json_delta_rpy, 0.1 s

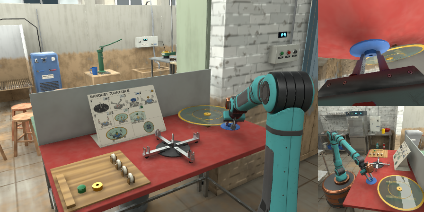R 737 -268 72, 64 -26 -72, 37 93 0, 32. Camera -443 540 626, 91 -29 -30, -31 -95 -3

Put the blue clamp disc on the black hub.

{"arm": {"position": {"x": -0.3, "y": 4.2, "z": 0.5}, "rotation": {"roll": 0.0, "pitch": 0.1, "yaw": 0.2}, "grip": 0.17}}
